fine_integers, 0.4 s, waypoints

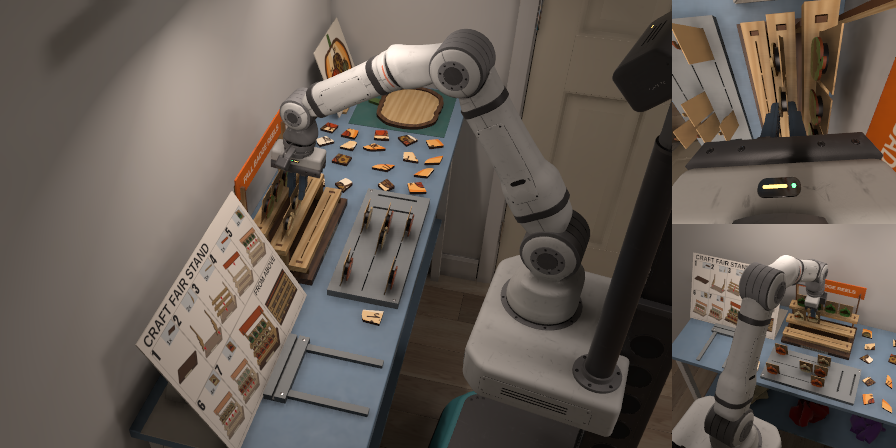R 627 -23 942, 9 0 -100, 99 13 9, 12. Camera 1 1181 2010, 31 -69 -65, -92 -40 -1
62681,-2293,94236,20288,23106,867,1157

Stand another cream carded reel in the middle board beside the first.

62703,-2297,93768,20287,23107,867,0
